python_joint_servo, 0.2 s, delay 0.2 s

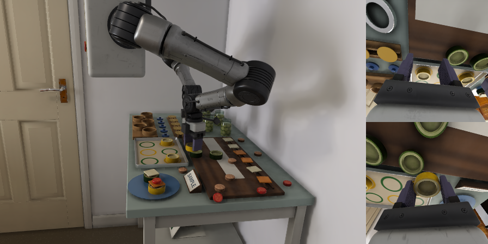R joints 69 22 -119 120 -127 71 -86, 291 -56 79, 0 0 -100, 27 -96 0, 54. L joints 67 39 -113 119 -125 68 -96, 343 150 78, 0 0 -100, -11 -99 0, 58. Torso joints 600. Base. Camera -38 -1059 495, 26 92 -29, 96 -26 4
right.servo_j([1.204, 0.379, -2.073, 2.093, -2.222, 1.243, -1.501])
right.gripper.move(0.054)
left.servo_j([1.176, 0.677, -1.973, 2.071, -2.190, 1.192, -1.669])
left.gripper.move(0.058)
torso.move(0.600)
base.move(0.000, 0.000, 0.000)

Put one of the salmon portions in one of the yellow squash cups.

right.servo_j([1.111, 0.230, -2.064, 2.123, -2.280, 1.359, -1.313])
left.servo_j([1.234, 0.597, -1.913, 1.784, -1.996, 1.130, -1.917])
left.gripper.move(0.052)
